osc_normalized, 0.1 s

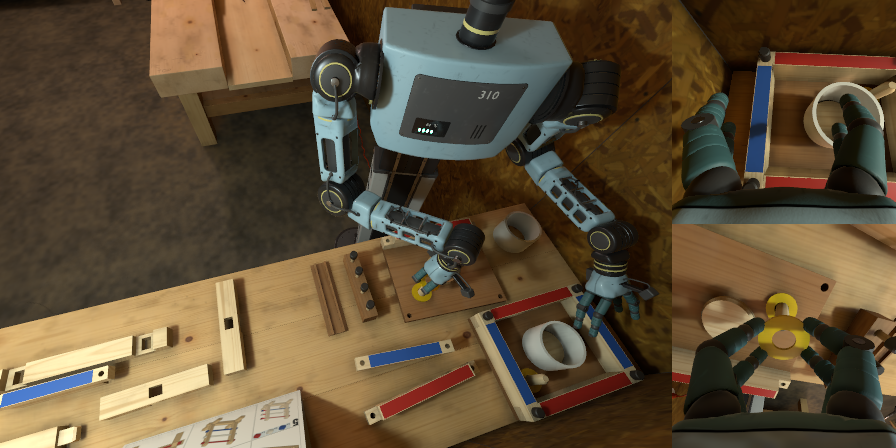R 308 58 123, 0 -1 -100, 58 -81 1, 37, tips 19 -27 130, 19 27 131, -19 27 131, -19 -27 131. L 379 482 153, 65 28 -71, 39 -92 0, 112, tips 19 66 131, 19 -66 131, -19 -66 131, -19 66 131. Base. Camera 615 -203 906, -50 -1 -86, -8 100 4

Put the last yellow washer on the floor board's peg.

[-0.002, -0.001, -0.003, 0.000, 0.000, 0.000, 0.60, 0.000, 0.000, 0.000, 0.000, 0.000, 0.000, 0.000, 0.000, 0.000, 0.000, 0.000, 0.000, 0.000, 0.000, 0.000, 0.000, 0.000, 0.000, -1.00, 0.000, 0.000, 0.000, 0.000, 0.000, 0.000, 0.000, 0.000, 0.000, 0.000, 0.000, 0.000, 0.000, 0.000, 0.000]
